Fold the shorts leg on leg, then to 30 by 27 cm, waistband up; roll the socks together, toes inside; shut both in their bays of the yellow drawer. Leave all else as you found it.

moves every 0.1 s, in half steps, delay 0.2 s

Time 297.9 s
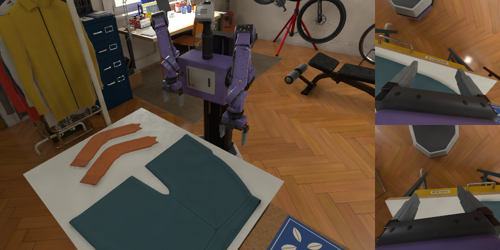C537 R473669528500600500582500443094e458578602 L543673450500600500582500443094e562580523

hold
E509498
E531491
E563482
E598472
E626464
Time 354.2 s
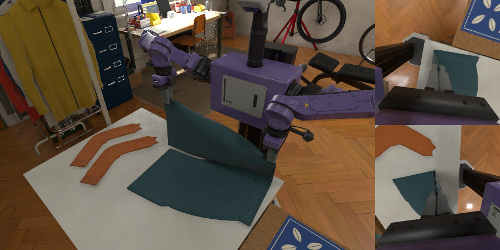C537 R475623455502600502559497580006e452585533 L568650396505600506440507420006e648585382

hold
hold
hold
hold
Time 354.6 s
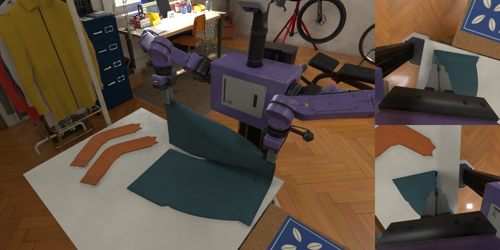C537 R475623455502600502559497580006e452585533 L568650396505600506440507420006e648585382

hold
hold
hold
hold
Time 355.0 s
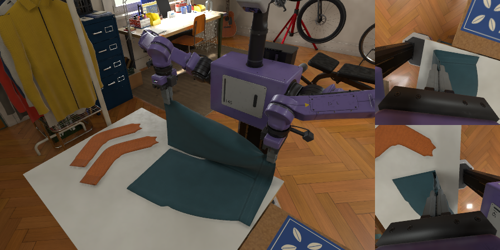C537 R475623455502600502559497580006e452585533 L568650396505600506440507420006e648585382

hold
hold
hold
hold
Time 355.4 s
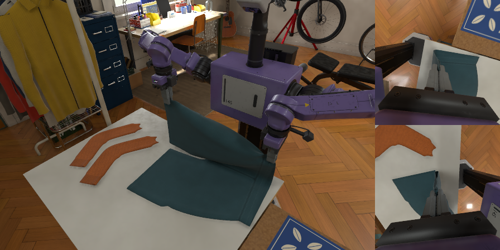C537 R475623455502600502559497580006e452585533 L568650396505600506440507420006e648585382

hold
hold
hold
hold
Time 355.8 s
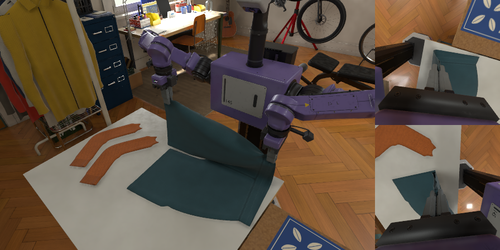C537 R475623455502600502559497580006e452585533 L568650396505600506440507420006e648585382

hold
hold
hold
hold
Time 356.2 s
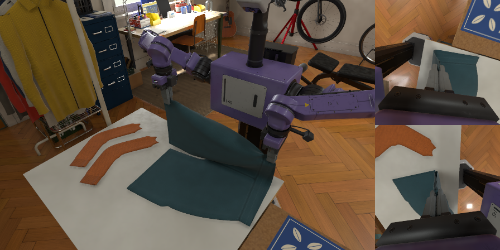C537 R475623455502600502559497580006e452585533 L568650396505600506440507420006e648585382

hold
hold
hold
hold
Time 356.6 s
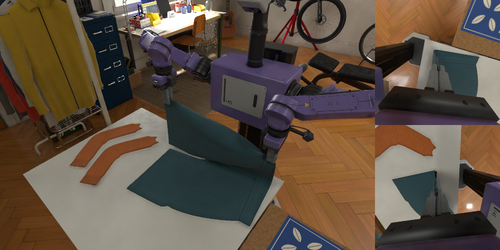C537 R475623455502600502559497580006e452585533 L568650396505600506440507420006e648585382

hold
hold
hold
hold
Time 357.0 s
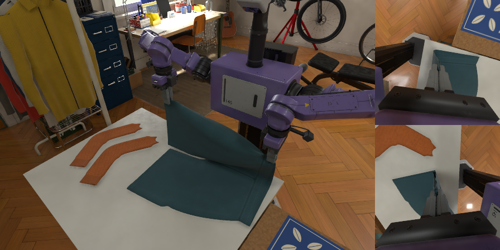C537 R475623455502600502559497580006e452585533 L568650396505600506440507420006e648585382

hold
hold
hold
hold
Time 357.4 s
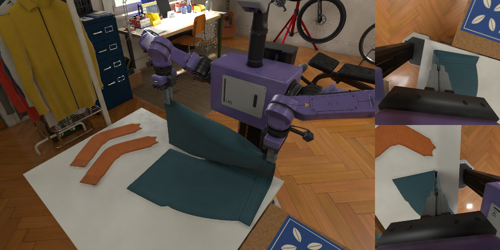C537 R475623455502600502559497580006e452585533 L568650396505600506440507420006e648585382

R499508498 L499504498502500499500
R497518497502500499500 L497510497e492508491
R495530494 L495520494502500496500e486510483
R492540491503500497500 L492526491503500495500e482512479
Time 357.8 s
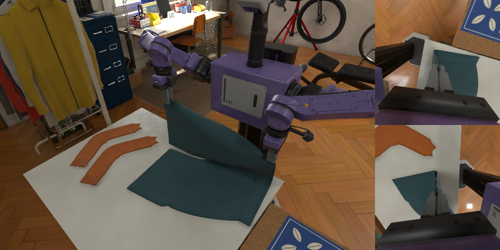C537 R475624455502600502559497580006e452585533 L568651396505600506440508420006e648585382

R489544483505500496500 L489530483505500493500e472510477
R485544479505500496500 L486530480509500492500e465504477
R480540470506500495500 L482530476511500491500e459498477
R474536464506500495500 L481530472512500490500
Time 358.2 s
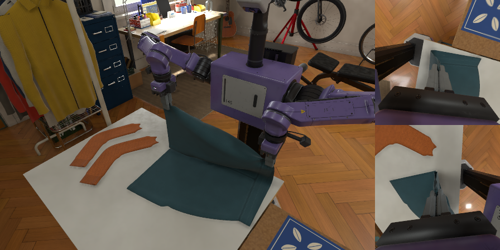C537 R474630453504600505559494580006e450587530 L566655394508599509441512420006e643586378

R472534461506500495500 L478530469512500490500
R471534459506500495500 L477530467512500490500
R472536458505500496500 L477532467512500490500
R473536460505500496500 L477532467511500491500
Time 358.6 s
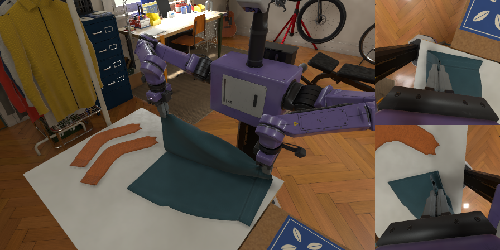C537 R470636447507599509559489580006e448587524 L563660389514598516442521421006e636585375

R475538461505500496500 L477534467509500492500
R474538464505500496500 L476536465508500494500
R476540465505500496500 L476538465508500494500
R476540465505500496500 L474540467509500492500
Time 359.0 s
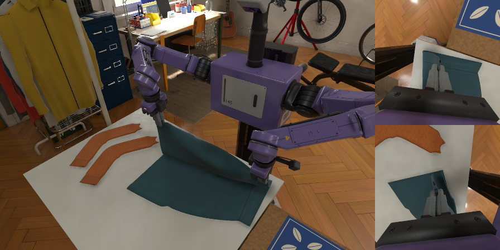C537 R466641441509599511559485580006e448588519 L560664385519596521443528423006e630584372

R476542465505500496500e492524460 L474540467509500492500
R476542465505500496500e493522458 L474540467509500492500
R476542465505500496500 L477540467508500494500
R476542465505500496500 L478538469508500494500
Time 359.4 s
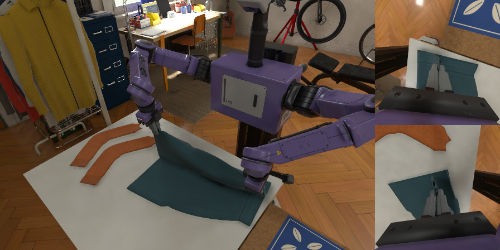C537 R462648436512598514558481579006e447590512 L556671379523594526444535424006e621586370

R476542465503500495500 L481536472508500494500
R476542465503500495500 L481532474509500492500
R476542465505500496500 L483528477509500492500
R476542465505500496500 L484524482509500492500
